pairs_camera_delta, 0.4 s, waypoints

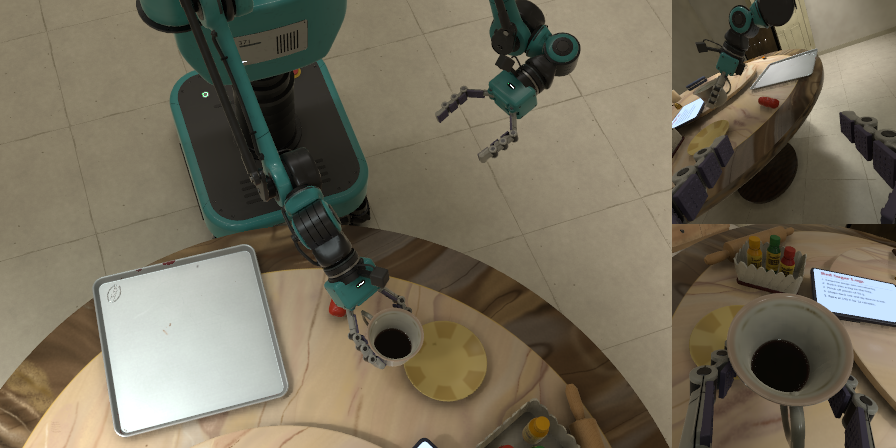R 101 209 1471, 52 81 26, -75 58 -32, 74. L 231 -162 1617, -77 63 -4, -56 -65 52, 116. Camera 1501, 2 -46 -89

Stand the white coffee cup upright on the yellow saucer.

R: position x=+94 y=+10 z=+20 rotation rx=-0.3 ry=-0.4 rz=-1.2 grip=-15 | L: position x=+0 y=-1 z=+0
